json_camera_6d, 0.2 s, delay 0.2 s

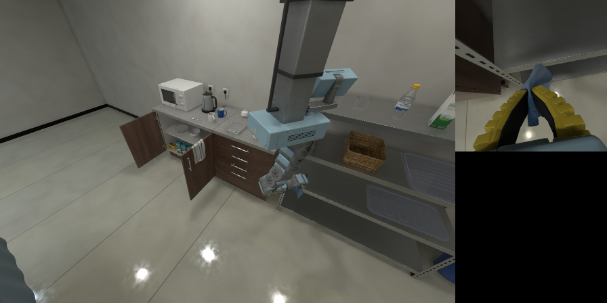R 648 306 1529, 26 36 90, 88 30 -37, 1. Base. Camera 1816, 0 -78 -62
{"arm": {"position": [0.648, 0.306, 1.529], "rotation": [0.401, -0.885, 0.235, 0.878, 0.299, -0.373], "gripper": 0.001}, "base": [0.000, 0.000, 0.000]}

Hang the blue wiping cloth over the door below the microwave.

{"arm": {"position": [0.638, 0.309, 1.521], "rotation": [0.400, -0.883, 0.245, 0.883, 0.299, -0.363], "gripper": 0.001}, "base": [0.000, 0.000, 0.000]}
